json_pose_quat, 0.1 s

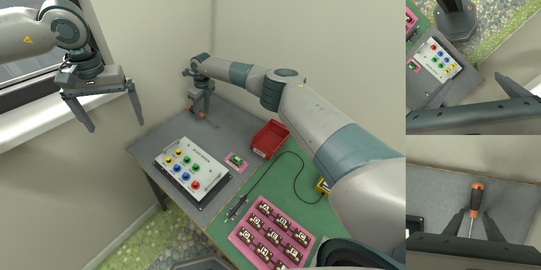R 784 -148 25, 0 0 -100, 58 -82 0, 55. L 547 155 254, -1 0 -100, 0 100 0, 128. Base. Head -12 49. Camera 134 -15 629, 64 -14 -76, -21 -98 0
{"right": {"position": [0.784, -0.148, 0.025], "rotation": [0.001, 0.953, 0.302, -0.001], "gripper": 0.055}, "left": {"position": [0.547, 0.155, 0.254], "rotation": [0.003, 0.001, -1.000, 0.000], "gripper": 0.128}, "base": [0.000, 0.000, 0.000], "head": [-0.208, 0.851]}

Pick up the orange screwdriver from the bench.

{"right": {"position": [0.783, -0.149, 0.015], "rotation": [0.002, 0.954, 0.300, 0.002]}, "left": {"position": [0.546, 0.155, 0.254]}, "head": [-0.206, 0.851]}
